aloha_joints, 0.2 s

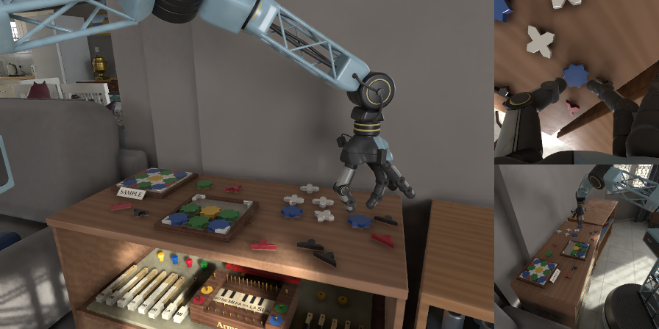R joints 40 72 -38 64 45 57 -13, 503 -730 60, 0 0 -100, 36 -93 0, 34, tips 0 -30 176, 30 124 158, 0 28 178, -30 125 157. Torso joints 510. Base. Camera -278 -477 422, 95 4 -31, 3 -100 -4
[0.699, 1.254, -0.672, 1.124, 0.781, 1.003, -0.225, 0.23, 0.000, -0.030, 0.176, 0.030, 0.124, 0.158, 0.000, 0.028, 0.178, -0.030, 0.125, 0.157, 0.510, 0.000, 0.000, 0.000]

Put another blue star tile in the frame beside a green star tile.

[0.705, 1.279, -0.667, 1.107, 0.789, 0.993, -0.197, 0.22, 0.000, -0.030, 0.176, 0.030, 0.125, 0.157, 0.000, 0.028, 0.178, -0.030, 0.125, 0.157, 0.510, 0.000, 0.000, 0.000]
